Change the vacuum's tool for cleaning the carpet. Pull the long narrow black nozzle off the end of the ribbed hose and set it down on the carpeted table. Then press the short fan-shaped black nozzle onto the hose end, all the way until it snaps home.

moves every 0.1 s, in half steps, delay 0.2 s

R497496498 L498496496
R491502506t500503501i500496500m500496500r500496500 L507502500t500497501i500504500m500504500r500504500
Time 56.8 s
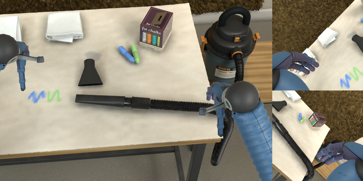C552 R562786451500600500491500600116t515473639i523611642m506611642r489611637e612812347 L407789496500600500509500400116t515527639i523389642m506389642r490388637e318790407

R479512517501502503500t500507502i500493500m500493500r500493500 L522512503499502497500t500494502i500507500m500507500r500507500
R466526533500504507500t500509502i500490500m500490500r500490500 L539524506501504496500t500491502i500510500m500510500r500510500
R453536546501504510500t500510501i500490500m500489500r500490500 L554534509500504493500t500490501i500510500m500511500r500511500
R446544553501504513500t500508503i500489500m500489500r500489500 L564540511501504491500t500491503i500511500m500511500r500511500
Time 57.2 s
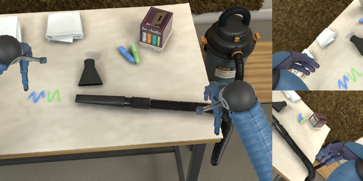C552 R558790455497600500492500600109t515480641i523604642m506604642r489604637e610814350 L411792497501600500508500400110t515521641i523396642m506396642r490395637e320792408

R441546557501506513500t500509501i500489500m500489500r500489500 L571544513501506491500t500491501i500511500m500511500r500511500e547530519
R441546557500506514500t500508501i500499500m500501500r500494500 L573544512502506489500t500490502i500502500m500502500e550532519
R438546558502506516500t500514502i500496500m500498500r500496500 L573544512500506488500t500488503i500506500m500503500r500505500e547532516
R440548559502506516500t499497501i500498500m500498500 L571546513500506488500t499506500i500502500m500502500r500501500e551538517
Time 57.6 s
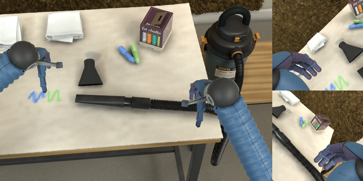C552 R546800467488599500496500600086t515491643i523591642m506592642r490591637e606819359 L427802500508600500504499400085t515508643i523409642m506409642r490409637e329798412

R442550560501506517500i500495500m500495500r500496500 L571548513500506488500t499507499i500505500m500505500r500502500e554544516
R443542558502508516500t500495497i500497500m500495500 L572544514500506488500t500505498m500504500e553536513
R441550557502508516500t501504497r500498500 L573546512500506488500t501494498e554538512
R440550559502506516500 L573548512500508488500e556542510
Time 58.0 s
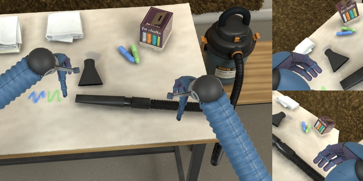C552 R533811480476597501501499600086t514488644i523588642m506589642r490588637e600826368 L443812504516599499500499400085t514512643i523412642m506412642r490411637e338805415

R440546559502506516500t500505500 L572544514502508487500t500495499e556536510
R441548557502506516500i500498500m500499500 L573546512500506488500t500497500
R441548557502506516500t500514503i500490499m500495499 L572546514502504489500t500493502i500506500m500503500
R441544557500506514500t500501500i500499500m500499500 L571542513502504489500t500481504i499513499m500507499
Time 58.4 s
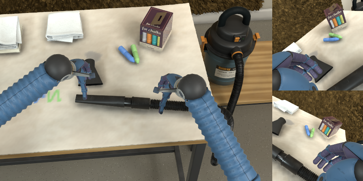C552 R520822493465594502505500600078t515494642i523587642m506587642r490588637e592834377 L459823507524597497494498400078t515506642i523413642m506413642r490412637e349813417

R443544554501506513500t500503501i500499500m500499500 L566540510501506491500t500501499i500499500m500499500
R453538546501506510500t500494498i500506500m500503500e465528527 L554532509502504494500t500506498m500497500
R464528534503504507500t500497499i500503500m500502500 L542524506502502494500
R476512518502502504500 L523512501
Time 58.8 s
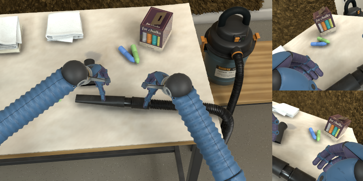C552 R509831504457590503509500600071t515499643i523584642m506585642r490588637e585840383 L473832510529596497491499400066t515498644i523418642m506416642r490412637e358817417

L507504500
hold
hold
L498496496
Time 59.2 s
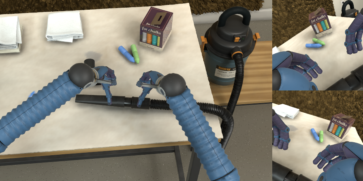C552 R506834508455589504510500599076t515496642i523587642m506587642r490588637e582842386 L477835511531595497490500400076t515504642i523413642m506413642r490412637e363820417

R498496499
hold
R497494498 L498494496
R498492496 L496492495
R498492496 L496492495
hold
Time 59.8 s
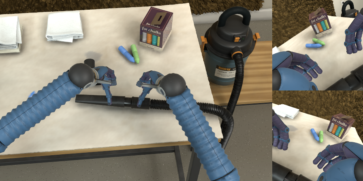C552 R506834508455589505510500599076t515496642i523587642m506587642r490588637e582842386 L477834511531595497490500400076t515504642i523413642m506413642r490412637e362820417

hold
R498512499t500501500i500499500m500499500r500499500 L499512497t500499500i500501500m500501500r500501500
R499532497t500504501i500495500m500496500r500495500 L499532497t500496501i500504500m500504500r500505500e506518499
R499548497t500505501m500495500 L498548499t500495501i500505500m500505500e504526498
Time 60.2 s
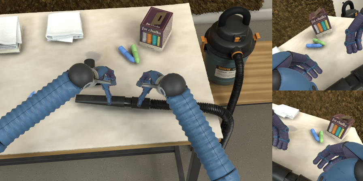C552 R506835508455589505510500599076t515496642i523587642m506587642r490587637e582843386 L477835510531595497490500400076t515504642i523413642m506413642r490412637e362820417

R499550497t500505501i500495500m500495500r500495500 L498550499t500495501i500505500m500505500r500505500e505532496
R498542496t500504501i500495500m500495500r500495500 L498542499t500496500i500505500m500505500r500505500e509530497
R498532496t500501500i500499500m500499500 L498532499t500496500i500505500m500505500r500505500e505520496
R498514496t500509502i500495500m500498500r500497500 L498516496t500496501i500502500m500501500e508514498
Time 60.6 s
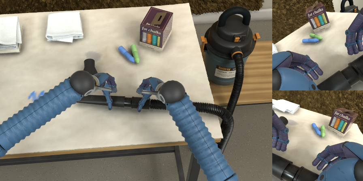C552 R506846508455589505510500599064t515502643i523580642m506581642r490581637e583847382 L477846511531595497490500400064t515499643i523419642m506419642r490418637e361826417

Rt500500499i500499500 L498502496t500487502i499508499m500504499
Rt500501500m500499500r500499500 Lt499500500i500501500m500501500
R498496499t500508501i500495499m500497499r500496500 Lt499501499i500501500r500502500
Rt501527503i499485497m500491498r500494500 Lt500501499i501502500m500503500r500505500
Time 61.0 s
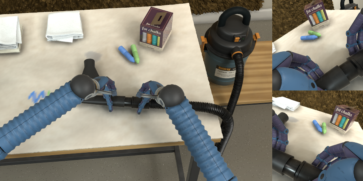C552 R506848507455589505510500599058t515505644i523577642m506579642r490578637e583848382 L477848511531595497490500400051t515490645i522425642m506423641r490422637e361827416

Rt502542500i498478494m500487497 Lt500496500i500505500m500505500
Rt502537499i498477494r500493498 Lt500495500r500505500
Rt501536498i498473493m500486497r500492498 Lt500501500i500499500m500504500r500505500
Lt500501500m500505500r500505500
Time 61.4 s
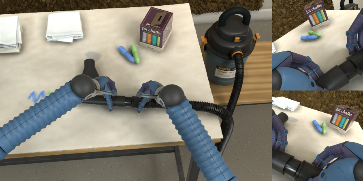C552 R506848508455589505510500599045t515517646i523576642m506576642r489576638e583848382 L477848511531595497490500400047t515489644i523427642m506427642r490427637e361827416

Lt500492501i500505499m500501500r500504500
Rr500492498 Lt501474501i499513497m500504498
Lt502458499i498520494m500507497r500505499
Lt502457497i498522493m500510496r500507498
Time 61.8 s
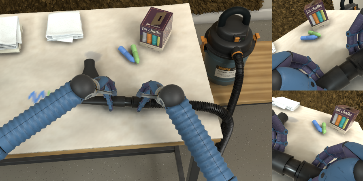C552 R506848508455589505510500599043t516518647i523575642m506575642r489575638e583848382 L477848510531595497490500400043t515487645i523428642m506429642r490430638e361827416

R497494498 Lt502459497i498524493m500513496r500508497
R498484499 L498486499r500509497
R499472497 L498472499
R498460496 L497460498t503460496
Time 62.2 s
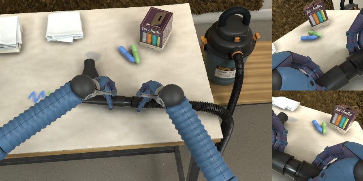C552 R506847508455589504511500599043t516517647i523575642m506575642r489574638e583848382 L477848511531595497490500400039t514483646i523428642m506429642r489430638e361827416

R498456496t499534497r501492498 L495458497
R497460498 L487464498
R497470498 L480472501
R498482496 L470484502
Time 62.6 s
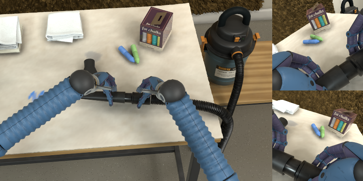C552 R506840508455589505511500599043t515517647i523575643m506575642r489574638e582845384 L477840510531595497490500401039t515483645i524428642m506429642r489430638e361823417

L462492504500500500500
L455496506e479502498
L452496507e478500497
R504492498 L457496503e484504499
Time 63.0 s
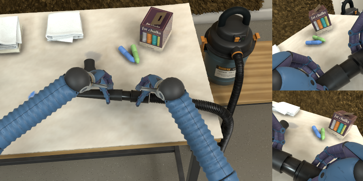C552 R505839508455589504510500599043t516517647i523575643m506575642r490574638e582845385 L472839511531595497489501401039t516483645i524428642m506429642r489430638e357823417

L467496500e487504498
L468498501t500460496i497525492
L471494500
R497494498 L482494498
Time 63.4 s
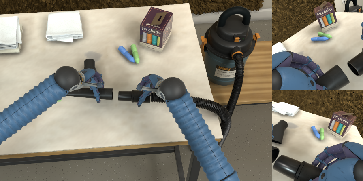C552 R506839508455589505510500599043t514516647i523574642m506575642r490575638e582845384 L464839512531595497490500401039t516483645i523428642m506429642r489430638e350823416

hold
hold
Rt502534497
hold
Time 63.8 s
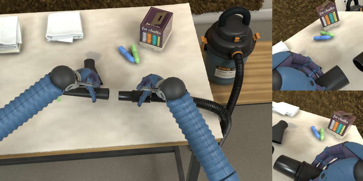C552 R506838508455589505510500599043t513516647i523574642m506575642r490575638e582845384 L462839512531595497490500401039t514483645i523428642m506429642r489430638e349824416

hold
hold
R498494496
Rt504535497i497476493m500488496
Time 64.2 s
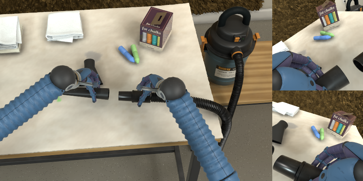C552 R506838508455589505510500599044t513515646i523574643m506574642r490574638e582845384 L462839512531595497490500401039t514483645i523428642m506429642r489430638e349824416

hold
hold
hold
hold
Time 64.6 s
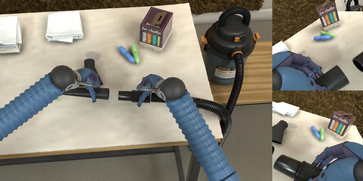C552 R506838508455589505510500599045t515515646i523575643m506575643r490574638e582845384 L462839512531595497490500401039t514483645i523428642m506429642r489430638e349824416

hold
hold
Lt502461496r501508498
hold
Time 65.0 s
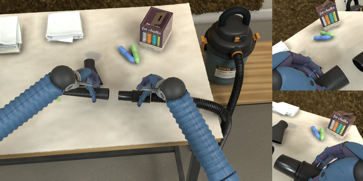C552 R506838508455589505510500599045t515515646i523575643m506575643r490574638e582845384 L462839512531595497490500401039t514483645i523428642m506429642r489430638e349824416

L496496495
L483496482
L465496465499500497500
L444496447
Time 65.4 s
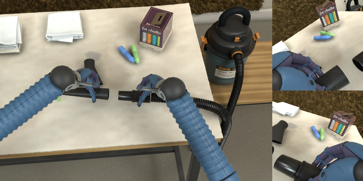C552 R506838508455589505510500599045t515515646i523575643m506575643r490574638e582845384 L461839511531595497490500401040t515483645i523428642m506429643r489429638e347824415

L431496433499500494500
R497494498 L424496426499500494500e409528471
L422502425499502494500e409528467
L435520436498502496500e425534468
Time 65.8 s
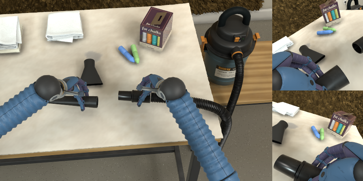C552 R506838508455589505510500599045t515515646i523575643m506575643r490574638e582845384 L448839498534594497490501400040t515483645i523428642m506429643r489429638e329830410

L451540451498500496500e445542471
R499498497 L474546471
L490536489t502471499i498519495m500510497r501507498
L499518497498502499500t501490501i499507499m500503499r500502499
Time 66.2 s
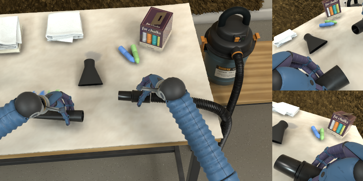C552 R506839507455589505510500599045t515515646i523575643m506575643r490574638e582845384 L437846488537593497490501400040t515483645i523428642m506429643r489429638e315837404

Rt501534498r500493498 Lt500501500i500499500m500499500r500499500
hold
R497494498 L498498496t499500500m500499500r500499500
Lt499500500i500499500r500499500
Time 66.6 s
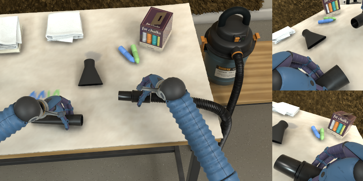C552 R506838507455589505510500599045t515515646i523575643m506575643r489574638e582845384 L437849488537593496490500401044t515485645i523426643m506427643r489428638e315839403

Lt500502500i500498500m500497500r500497500
Lt500508499i500494499m500494499r500494499
Lt500512498i500492499m500493499r500493499
Lt500512498i500496500m500496500
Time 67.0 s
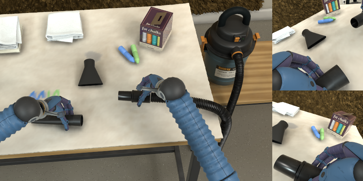C552 R506838507455589505510500599045t514515646i523575643m506575643r489575638e582845384 L437849488537593496489500401050t515489645i523423643m506424643r489425638e315839403

Lt500505499i500500501m500499500r500498500
Lt501500500i500503500m500501500
Lt500498501
Lt500499500m500501500
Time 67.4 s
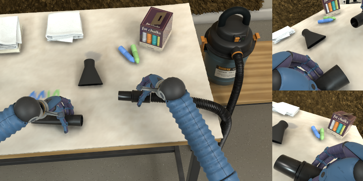C552 R506838508455589505510500599045t514515646i523575643m506575643r489575638e582845384 L437849488537593496489500401063t515498643i523420643m506420642r489420638e315839403

hold
hold
hold
hold
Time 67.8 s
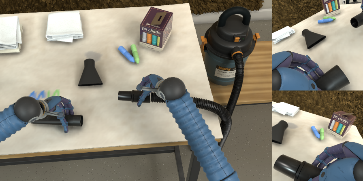C552 R506838507455589505510500599045t514515646i523575643m506575643r489575638e582845384 L437849488537593496489500401061t515497643i523421642m506421642r489420638e315839403

hold
L498484499502498501500t500502500i500498500m500498500r500498500
L498472499t500506499i500494500m500494500r500495500
L500460500503498502500t500509498i500491500m500491500r500492500
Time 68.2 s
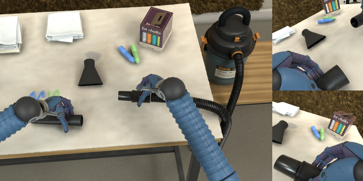C552 R506838508455589505510500599045t514515646i523575643m506575643r489575638e582845384 L437848488537593496490500401061t515497643i523421642m506421642r489420638e315839403

L502452504502496504500t500510498i500490500m500490500r500490500
L505448518504496505500t500510501i500489500m500490500r500489500
L508450532506496506500t500511500i500489500m500489500r500489500e535460520
L512460544506494506500t500512499i500489500m500489500r500489500e542460523
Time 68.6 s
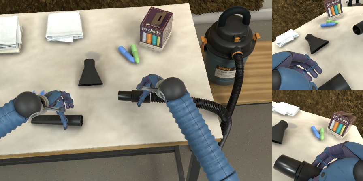C552 R506838507455589505510500599045t514515646i523575643m506575643r489575638e582845384 L438841489535594498492501400081t515506642i523411642m506410642r489410638e317835405

L516470551506494506500t500512497i500490500m500489500r500489500
L518488557504494508500t500511497i500490500m500489500r500489500
L518492560507492507500t500509497i500491500m500491500r500491500
L518492560507492507500
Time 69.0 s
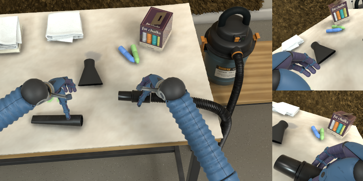C552 R506838508455589505510500599045t514515646i523575643m506575643r489575638e582845384 L441834501530595503496505400112t515522641i523395642m506395642r489394638e327826410

L517494559507492507500
L519496558507494507500e560478518
L519496558507494507500e563476517
L518496560507492507500e567478515
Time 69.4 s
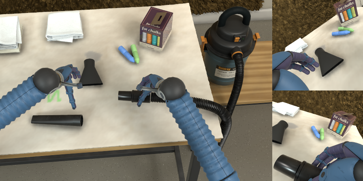C552 R506838508455589505510500599045t514515646i523575643m506575643r489575638e582845384 L445834515524597508501509400116t515527638i523389642m506389642r489388638e338821414

L518494560507492507500
L518494560507494507500
L518496560507494507500
L518496557507494507500
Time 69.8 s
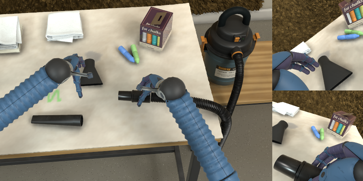C552 R506838508455589505510500599045t514515646i523575643m506575643r489575638e582845384 L449834528518597513505512401116t515527638i523389642m506389642r489388638e351816417

L517496554507494504500
L516496549505496503500e575470502
L510496543505496503500e567458501
L507492533e558464500
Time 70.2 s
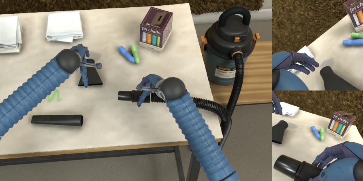C552 R506838508455589505510500599045t514515646i523575643m506575643r489575638e582845384 L453835541514598516508515401116t515527638i523389642m506389642r489388638e365811418

L505496522e550480500
L502496511
L499494502
hold
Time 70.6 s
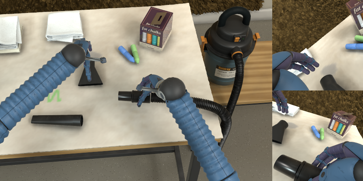C552 R506838508455589505510500599045t514515646i523575643m506575643r489575638e582845384 L455834547513598518509517402116t515527638i523389642m506389642r489388638e372805418

hold
hold
hold
hold
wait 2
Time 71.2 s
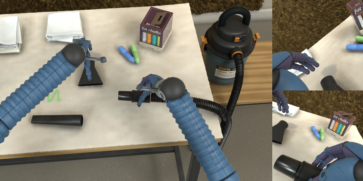C552 R506838508455589505510500599045t514515646i523575643m506575643r489575638e582845384 L455834547513597518509517402116t515527638i523389642m506389642r489388638e372805418

hold
hold
Rt503533498i498476493m499487495r501493499
hold
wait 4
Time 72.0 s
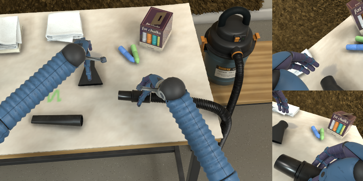C552 R506838508455589505510500599044t515516646i522575643m505574642r490574639e582845384 L455834547513597518509517402116t515527638i523389642m506389642r489388638e372805418

hold
hold
hold
hold
Rt501534499r501492498
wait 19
Rt501533497m501488496r500492498
hold
hold
hold
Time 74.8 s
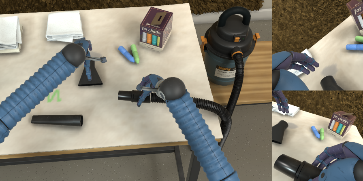C552 R506838508455589505510500599045t514515646i522575643m505574642r489574639e582845384 L455834547513597518509517402116t515527638i523389642m506389642r489388638e372805418

L498512496e517502499
L498532496e512500500
L498546496
L497552498
L497546498500500500500
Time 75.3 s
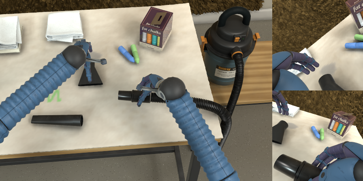C552 R506838508455589505510500599045t514515646i522575643m506575642r489574639e582844384 L455837547513597518509517402116t515527638i523389642m506389642r489388638e371804418

L497532498
L498516496
hold
hold
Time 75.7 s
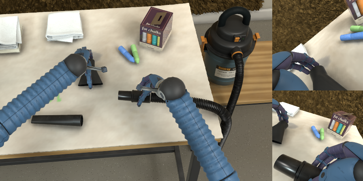C552 R505838508455589505510500599045t514515646i522575643m506575642r489574639e582845385 L455848547512598518509517402116t515527638i523389642m506389642r489388638e370810418

Lt500491503i500502500m500502500r500502500
Lt500488503i500505500m500505500r500505500
Lt500486503i500508500m500508500r500508500
Lt500494500i500510500m500510500r500510500
